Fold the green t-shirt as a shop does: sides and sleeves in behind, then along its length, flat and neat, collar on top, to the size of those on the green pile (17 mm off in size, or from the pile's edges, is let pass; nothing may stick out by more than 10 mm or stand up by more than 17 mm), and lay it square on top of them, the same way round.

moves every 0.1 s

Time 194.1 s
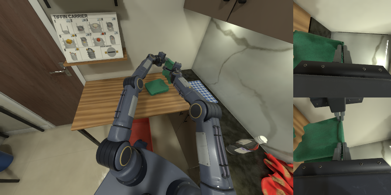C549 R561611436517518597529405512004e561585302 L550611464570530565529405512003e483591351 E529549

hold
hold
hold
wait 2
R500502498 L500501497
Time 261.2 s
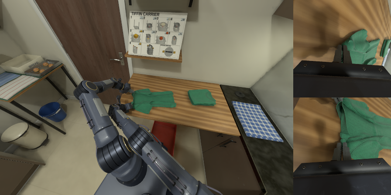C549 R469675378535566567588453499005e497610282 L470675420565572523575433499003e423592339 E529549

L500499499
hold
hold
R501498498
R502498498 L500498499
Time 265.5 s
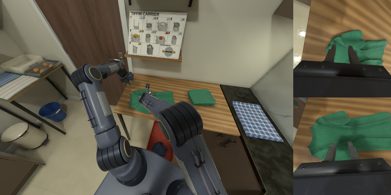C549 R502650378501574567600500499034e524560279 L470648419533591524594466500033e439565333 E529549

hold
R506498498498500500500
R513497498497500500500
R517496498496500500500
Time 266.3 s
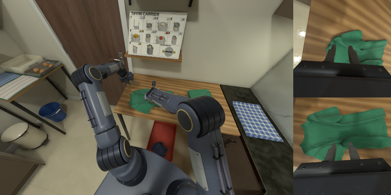C549 R514649377501581558600500499034e539557283 L470649419533591524594465500033e439565333 E529549

R526499500493500500500 L503498490499503502500
R527500500493500500500e532504511 L504497487499503502500
R527502500493500500500e530506510 L505498486499503503500
R529503501492500500500e527508509 L506499485499503503500
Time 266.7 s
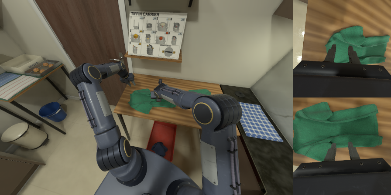C549 R525650378501587549600499499034e552559287 L471649415531592521595469496033e440562331 E529549

R530504501492500500500 L506499483499504503500
R529504502492500501497 L506499482499504503500
R529506502492500501500 L508500481499504504500
R529508502492500500500 L509500481498505504500
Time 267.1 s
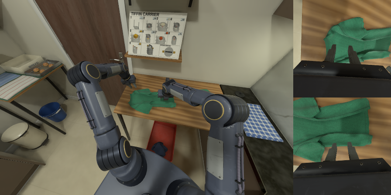C549 R538652379500593538600500499030e562563290 L474649408528594518596473491033e441558328 E529549

R529509502492500500500 L510500480498505504500
R528509503493500500500 L510501479498505504500
R528510504493500500497 L511502477498505504500
R525509504493500500500 L512502478498505504500
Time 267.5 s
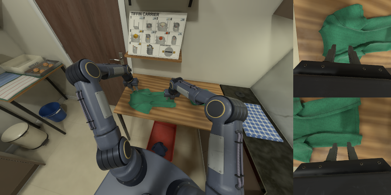C549 R550656381500596527600500500027e568570295 L478650399523596513596479484033e443555326 E529549

R523510503494500500500 L512502478499505504500
R522510503494500500500 L514504477499505504500
R521509503495500500500 L514504477498505505500
R518508503496500500500 L514505477498506505500
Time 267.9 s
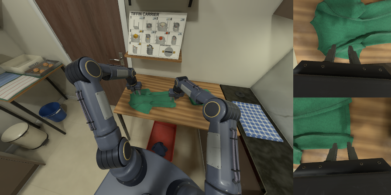C549 R559661383500598517600500500027e572579299 L484652390518598510596485477033e446552323 E529549

R515507502496501500500 L515505477498506504500
R509504500 L515506477498505504500
R503501499 L515506478498505504500e506500502
L516507477498505504500
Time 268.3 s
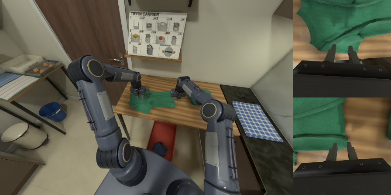C549 R563663384500599514600500499027e572583301 L490655380512599506595490470033e449550323 E529549

R500499499 L516507478498505504500
L516507480499505504500
L516508480499504504500
L515508481498504503500
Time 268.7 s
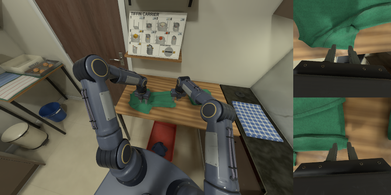C549 R563663384500599514600500499027e572583301 L497658372506600503593495463033e454550324 E529549

L514507482498504503500
L513506483499504503500
L513506484499503503500
L512506485499503502500
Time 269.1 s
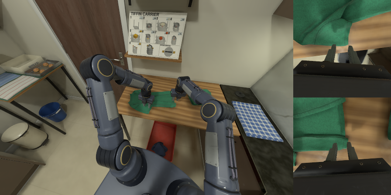C549 R563663384500599514600500499027e572583301 L503662365502600500591498458033e459550325 E529549

L510505488499502502500
L506502493
L502500497
hold
hold
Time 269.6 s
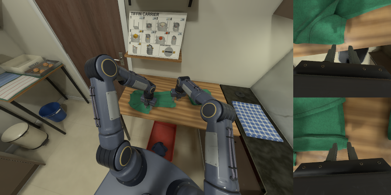C549 R563663384500599514600500499027e572583301 L506663362500600499590500456033e461550326 E529549

R500502499 L501503499
R500506499 L501507499501499500500
R500510499 L501510499501498500500
R501511499500499499500 L501511499500498500500
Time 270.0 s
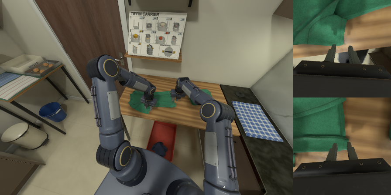C549 R563666384500599514600500499027e572585301 L506666362500600500591500458033e462551328 E529549

R500512499 L501512499500498500500
R499512499 L501512500500497500500
R500512498 L502513499500497500500
R500512498 L502513500501497500500
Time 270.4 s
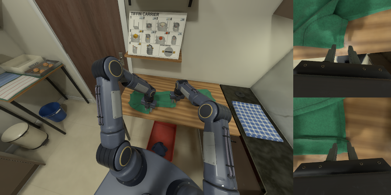C549 R563671384501599514600499500027e571588302 L506672362500600500592500461033e465554331 E529549

R500512499 L501513500
R500511499 L501512499500498500500
R500509499 L501510499500498500500
R500507499 L501507499501498500500
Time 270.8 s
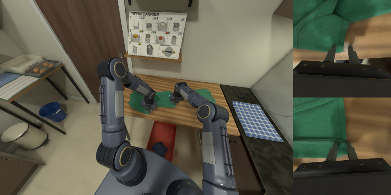C549 R563677384501599514600499500027e571590303 L507678362500600500593500464033e467557334 E529549

R500504499 L501504499
hold
L500499499
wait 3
L500500499
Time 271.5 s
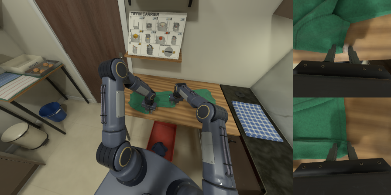C549 R563678385501599514600499500027e571591304 L507679363500600501594500465033e468557334 E529549

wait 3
R501500498 L500500499
R501501498 L500501499
R500501499
R500502499 L500501499
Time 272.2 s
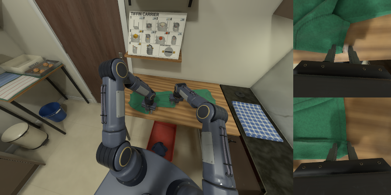C549 R563678385501599514600499500027e571591304 L507679363500600501594500465033e468558334 E529549

L500502499
hold
R500502499500500500496 L500501499500500500495
L499501500
R501502498500500500492 L499502500500500500491
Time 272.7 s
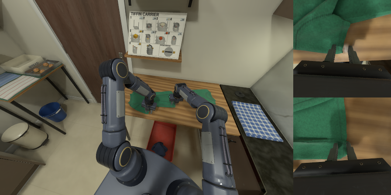C549 R563678385500599514600500500019e571592304 L507679363500600501594501465033e468558335 E529549

L498501500
R502502498500500500497 L498501499500500499493
L498501499
R502502498500500500497 L498502499499500500495
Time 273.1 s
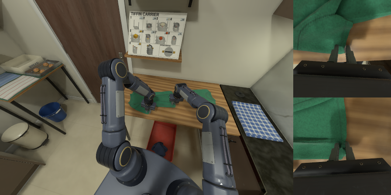C549 R563678385500599514600500500015e572592304 L506679363500600501594500465015e468558334 E529549

L498502499
R502502499500500500496 L498501499500500500497
L497501500
R502502498500500499497 L497502500500500500497
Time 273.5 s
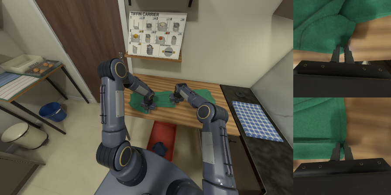C549 R564678385500599514600500500008e572592304 L505679364500600501594500465009e467558335 E529549

R502502498 L497502500
R502502498 L497501500500500500495
L496501500
R503502498 L497502499
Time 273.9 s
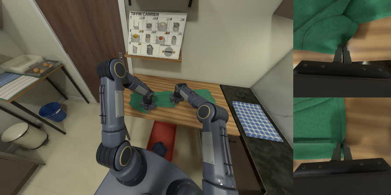C549 R564678385501599514600500500008e572591304 L504679364500600500594500465002e466558335 E529549

hold
hold
L499501499
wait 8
R501501499 L499498499
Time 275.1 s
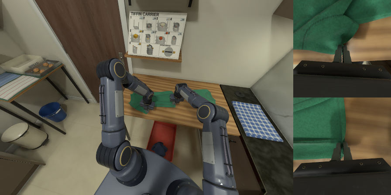C549 R564678385501599514600500500008e572591304 L504679364500600500594500465002e466558334 E529549

R501499499 L498495500500501500500
R500497499500500500500 L498492500500503500500
R500496500500500500495 L499489501500503500500
R500494500 L499488500500503500500
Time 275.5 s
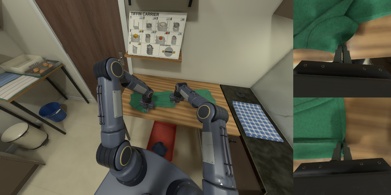C549 R564677385501599514600499500007e572591303 L503675364500600500592500462002e464556333 E529549

R500493500 L499487501500503500500
R499493500 L499487501500503500500
R499494500500500501500 L499488501500503500500
R500495500 L499490500500502501500
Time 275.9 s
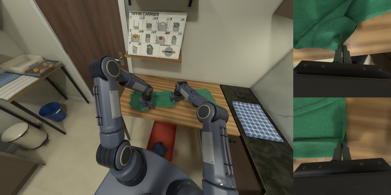C549 R564675385500599514600500500004e571591303 L502670365500600500591500458002e462554330 E529549

R500495500 L500492500500502501500
R500497499 L500495499
hold
hold
hold
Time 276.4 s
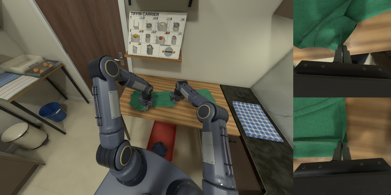C549 R564674386500599514600500500004e571591303 L502669365500600500590500456002e461553329 E529549

R500499499500501500500 L500496500500502499500
L500492502501504499500
R499499499 L500490503501506500500
R500498499501500500500 L500490503500506500500
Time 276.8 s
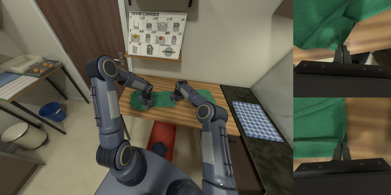C549 R564674386500599513600500499004e571591303 L502666367500600500587500452002e460552328 E529549

R500498499 L499490504500507500500
R499498499 L498489505500507500500
R499499500 L499488505500508500500
R499499500 L499489505500508500500
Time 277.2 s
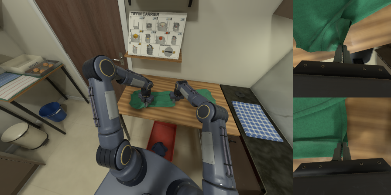C549 R563673386500599514600500499004e571591303 L501662369501600500582500442002e458552327 E529549

L498489506500509500500
R499498499 L498490507500510500500
R499498500 L498491507500510500500
R499499500500501500500 L498491508500510500500
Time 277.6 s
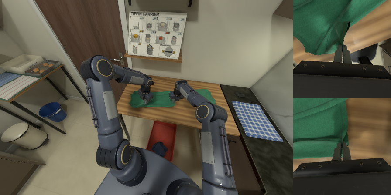C549 R563673387500599514600500499004e570591304 L500658372501600500573499431002e456552327 E529549

R499499500 L498492509500511500500
L497494509500512500500
R500499499 L497496510501513500500
R500499499 L496496511501513500500
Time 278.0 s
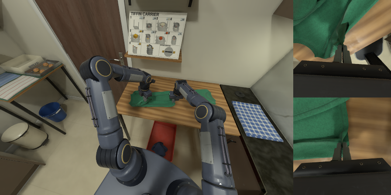C549 R563673387500599514600500498004e570592304 L499655377501600500559499419002e455553328 E529549

R499499500 L496495512500513500500
L495496512500514500500
R499500500 L495497513500514500500
L495497514501515500500
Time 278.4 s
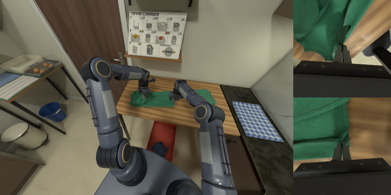C549 R562673388500599514600500498004e569593304 L497654383501600499541499409002e453556330 E529549

R499499500 L495497514501515501500
R499499500 L496498513500514501500
L497499512500514500500
R500500500 L496500512501514500500
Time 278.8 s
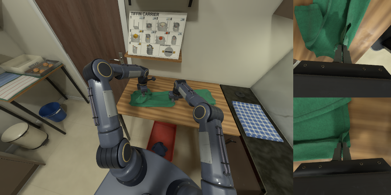C549 R562673388500599514600500498004e569593304 L495654389500600499520499402002e452559333 E529549

R500499500 L496503512501514500500
R499500500 L497505512500514500500
L497507512500514500500
R500500500 L497508512500513500500
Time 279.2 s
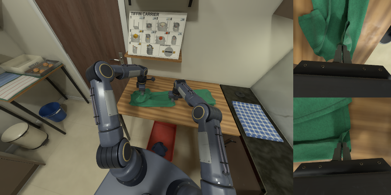C549 R561674389500599514600500498004e568595305 L493656395500600500499500400002e452563337 E529549

R500499500 L498509511500513500500e498516511
R499500500 L498509510501512500500
R499500500500501500500 L498509510501511500500
R500500499 L498508510501510500500
